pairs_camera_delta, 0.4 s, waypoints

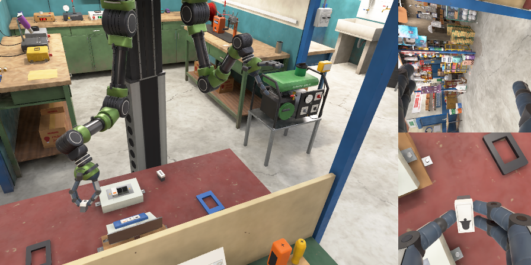R -437 264 1079, -10 99 6, -99 -9 -14, 18, tips 0 -18 145, 12 18 146, -12 18 146. L 332 -241 1282, 64 62 -45, -21 70 68, 126, tips 0 75 145, 12 -74 147, -12 -74 147. Base. Camera 921, 4 -84 -54

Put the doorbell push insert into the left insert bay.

R: position x=+1 y=-1 z=+0 rotation rx=+5.8 ry=-56.5 rz=-3.9 grip=-15 thumb thumb_x=+0 thumb_y=+9 thumb_z=-3 index index_x=+0 index_y=-6 index_z=-2 middle middle_x=+0 middle_y=-7 middle_z=-2 | L: position x=+0 y=+0 z=+0 rotation rx=-0.1 ry=+0.0 rz=+0.0 | base forward=+0 left=+0 turn_left=+0.0
